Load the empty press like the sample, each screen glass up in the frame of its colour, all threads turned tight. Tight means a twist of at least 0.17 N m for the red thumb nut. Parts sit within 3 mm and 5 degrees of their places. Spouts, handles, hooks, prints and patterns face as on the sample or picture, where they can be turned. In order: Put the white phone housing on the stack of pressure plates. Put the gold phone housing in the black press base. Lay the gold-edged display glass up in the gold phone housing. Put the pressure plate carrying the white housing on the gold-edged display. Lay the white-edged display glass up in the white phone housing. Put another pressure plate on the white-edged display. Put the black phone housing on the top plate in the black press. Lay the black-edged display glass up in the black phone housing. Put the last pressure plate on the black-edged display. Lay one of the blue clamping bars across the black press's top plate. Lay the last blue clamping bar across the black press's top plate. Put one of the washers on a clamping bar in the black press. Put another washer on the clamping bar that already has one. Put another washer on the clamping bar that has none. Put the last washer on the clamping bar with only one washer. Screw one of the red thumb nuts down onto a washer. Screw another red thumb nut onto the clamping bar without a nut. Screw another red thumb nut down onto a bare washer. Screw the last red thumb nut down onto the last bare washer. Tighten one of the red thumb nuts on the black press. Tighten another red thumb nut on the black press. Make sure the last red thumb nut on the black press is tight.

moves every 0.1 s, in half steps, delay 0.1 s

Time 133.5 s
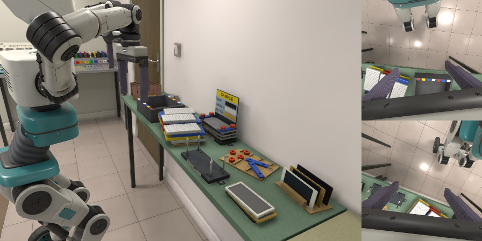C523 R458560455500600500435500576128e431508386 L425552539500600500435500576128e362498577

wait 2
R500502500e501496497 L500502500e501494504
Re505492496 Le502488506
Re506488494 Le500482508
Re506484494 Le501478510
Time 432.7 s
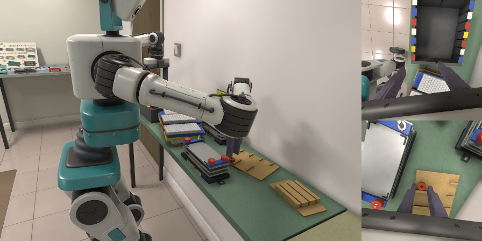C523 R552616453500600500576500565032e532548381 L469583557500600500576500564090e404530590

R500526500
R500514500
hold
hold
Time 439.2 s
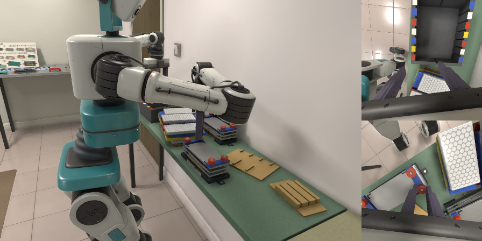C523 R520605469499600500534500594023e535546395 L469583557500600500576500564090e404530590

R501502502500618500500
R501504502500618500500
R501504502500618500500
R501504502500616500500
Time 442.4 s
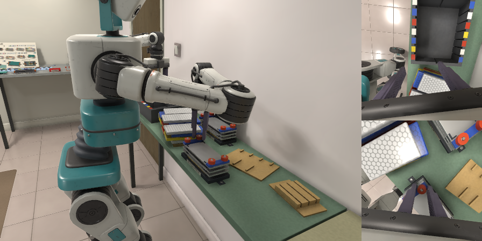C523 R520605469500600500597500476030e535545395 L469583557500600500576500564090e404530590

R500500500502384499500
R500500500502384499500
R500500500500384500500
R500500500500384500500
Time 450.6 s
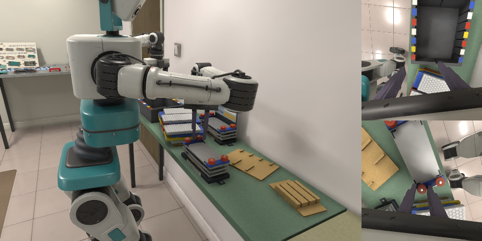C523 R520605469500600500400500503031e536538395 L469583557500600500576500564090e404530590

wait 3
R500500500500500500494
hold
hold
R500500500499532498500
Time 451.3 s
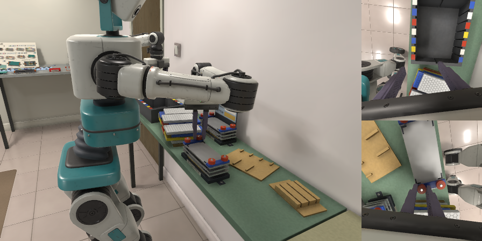C523 R520605469500600500400500492024e536538395 L469583557500600500576500564090e404530590

R500500500499568498500
R500500500499594498500
R500500500499608498500
R500500500499616498500
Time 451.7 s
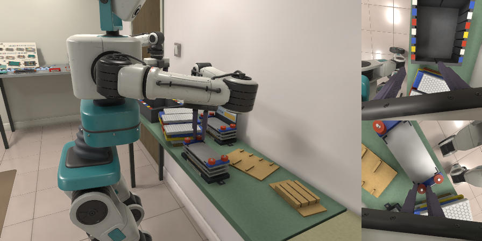C523 R520605469500600500406500535024e536539395 L469583557500600500576500564090e404530590

R500500500499618498500e501498502
R500500500499618498500
R500500500497618499500
R500500500498618501500
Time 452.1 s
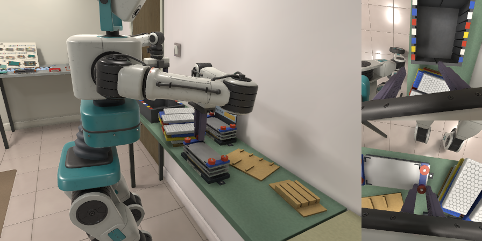C523 R520605469500600500467500594024e535540395 L469583557500600500576500564090e404530590

R498500501498618501500
R498500501498618501500
R498500501498618501500
R499500503498618501500
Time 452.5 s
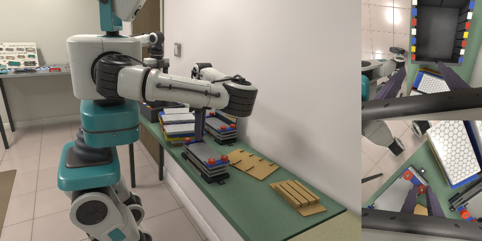C523 R520606469500600500552500585024e535542395 L469583557500600500576500564090e404530590

R499500503498618501500
R499500503501618502500
R499500503501618502500
R501500502501618502500
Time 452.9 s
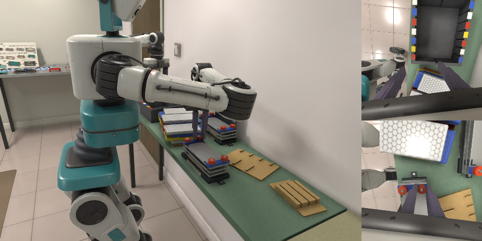C523 R520606469500600500599500513024e535544395 L469583557500600500576500564090e404530590

R501500502501618502500
R501500502500618500500
R501500502500618500500
R501500502502618499500
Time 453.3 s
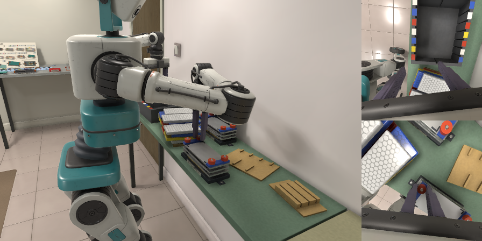C523 R520606469500600500573500432024e535546395 L469583557500600500576500564090e404530590

R501500502502618499500
R501500502500618500500
R501500502500618500500e498508501
R501500502500618500500
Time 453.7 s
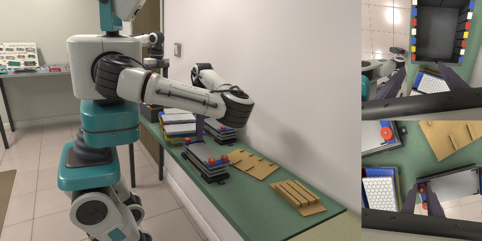C523 R520606469500600500494500400024e534549396 L469583557500600500576500564090e404530590

R501500502500614500510
R503500501499600498507
R500500500499580498500
R500500500500542500500
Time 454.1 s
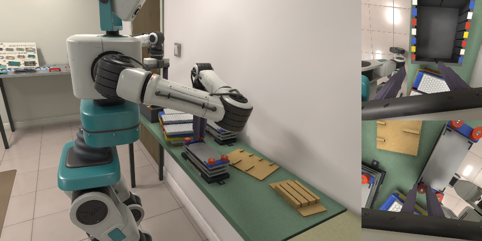C523 R520606469500600500422500437024e533551396 L469583557500600500576500564090e404530590

R500500500500502500500
R500500500500464500500
R500500500500436500500
R500500500500414500500
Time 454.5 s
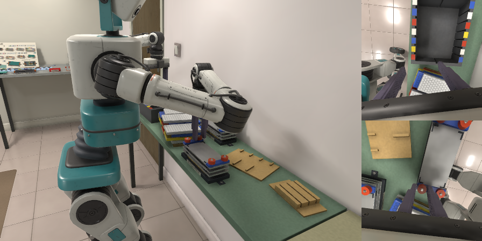C523 R520606469500600500418500443031e533552396 L469583557500600500576500564090e404530590

R502500499500398500500
R500500500500390500500
R500500500500390500500
R500500500500390500500
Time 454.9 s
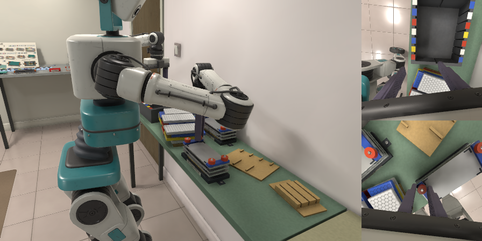C523 R520606469500600500477500403031e534549396 L469583557500600500576500564090e404530590

R499500498500390500500
R500500500501390502500
R500500500501390502500
R500500500502390499500
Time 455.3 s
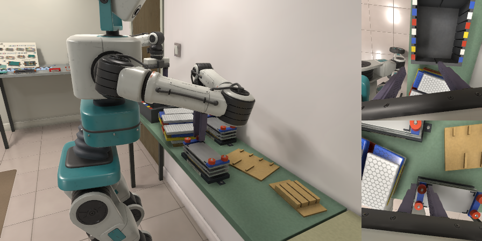C523 R520606469500600500556500417031e534547395 L469583557500600500576500564090e404530590

R500500500502392499500
R500500500500406500500
R500500500500424500489
R500500500500452500500
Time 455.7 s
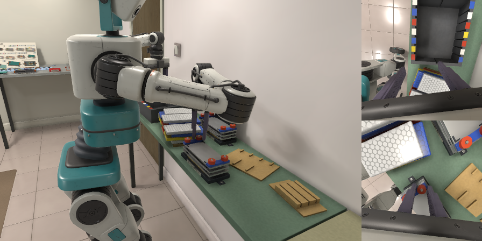C523 R520606469500600500598500480031e535545395 L469583557500600500576500564090e404530590

R500500500500478500500
hold
hold
hold
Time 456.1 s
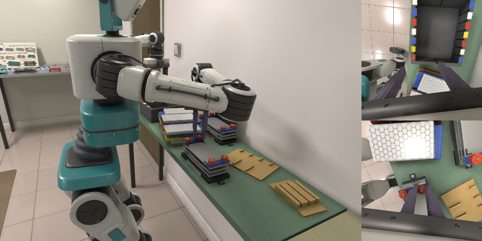C523 R520606469500600500600500503023e535544395 L469583557500600500576500564090e404530590

R500500500500500500496
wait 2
R500500500500532500500
R500500500500566500500
R500500500500590500500
R500500500500604500500
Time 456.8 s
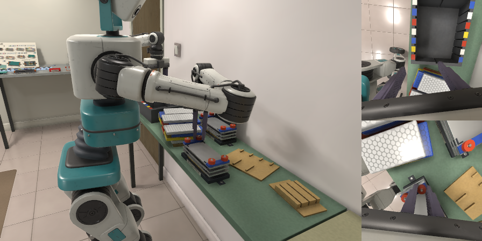C523 R520606469500600500596501471023e535545395 L469583557500600500576500564090e404530590

R500500500500612500500e499504498
R500500500500614500500
R500500500500614500500
R501500502500614500500
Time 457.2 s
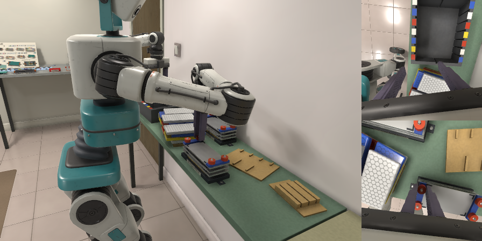C523 R520606469500600501542501409023e534546395 L469583557500600500576500564090e404530590

R501500502500614500500
R501500502500614500500
R501500502500614500500
R501500502500612500500
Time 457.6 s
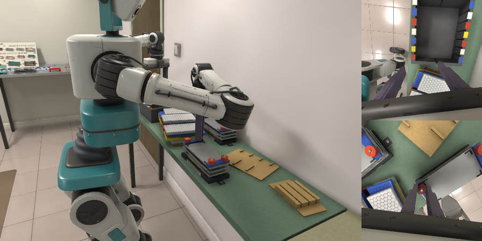C523 R520606469500600500460501408023e534549395 L469583557500600500576500564090e404530590

R501500502500598500500
R501500502500578500510
R501500502500546500500
hold
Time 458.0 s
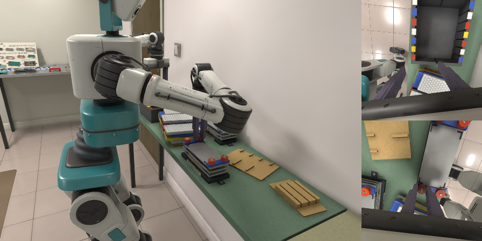C523 R520606469501600500412501452023e533552396 L469583557500600500576500564090e404530590

R500500500
hold
hold
R500500500500494500500
R500500500500484500500
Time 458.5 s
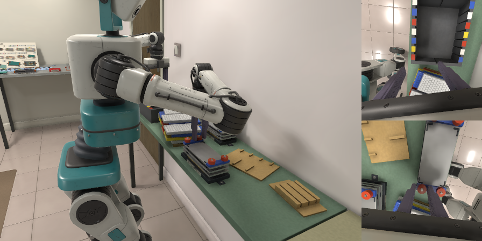C523 R520606469501600500411501454033e533553396 L469583557500600500576500564090e404530590

R500500500500460500500
R500500500500432500500
R500500500500408500500
R500500500500392500500
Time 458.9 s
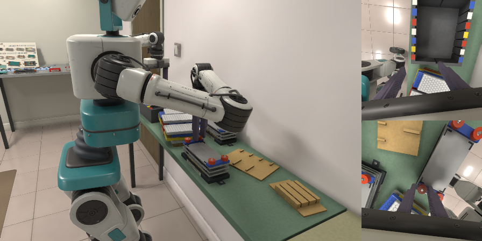C523 R520606469500600500435501424033e533552396 L469583557500600500576500564090e404530590

R500500500500384500500
R500500500500382500500
R500500500500382500500
R500500500500382500500
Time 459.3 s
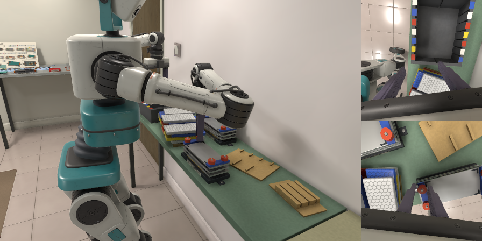C523 R520606469500600500515500401033e534549395 L469583557500600500576500564090e404530590

R500500500500382500500
R500500500500382500500
R500500500501382502500
R500500500501382502500
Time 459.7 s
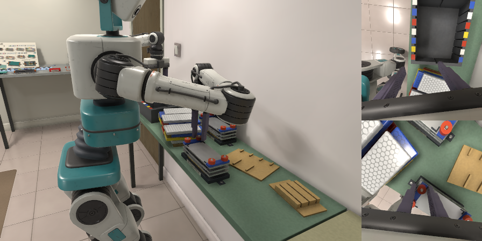C523 R520606469500600500586500449033e535546395 L469583557500600500576500564090e404530590

R500500500500382500500
R500500500500382500500
R500498500500382500500
R500500500500382500500
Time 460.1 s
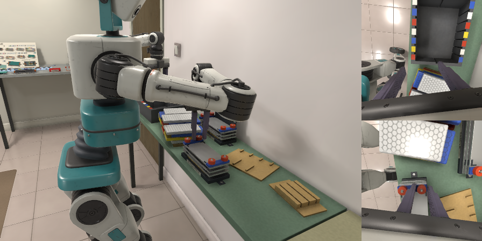C523 R520606469499600500594501535033e535544395 L469583557500600500576500564090e404530590

R500500500500382500500
R500500500501384502500
R500500500501384502500
R500500500500384500500
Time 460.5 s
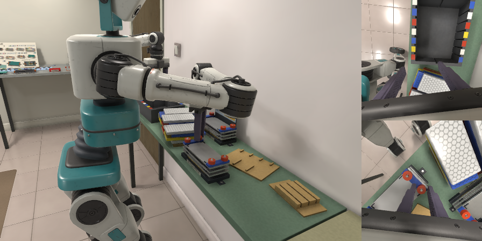C523 R520606469499600500533501594033e535542395 L469583557500600500576500564090e404530590

R500500500500398500500
R500500500500418500484
R500500500500450500500
R500500500500478500500
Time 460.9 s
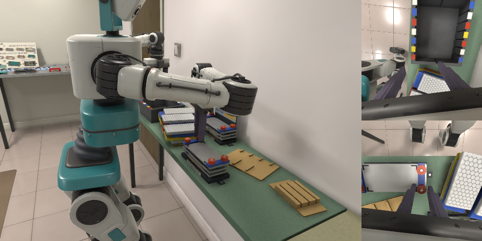C523 R520606469500600499465500594033e535541395 L469583557500600500576500564090e404530590

hold
R500500500500498500500
hold
hold
hold
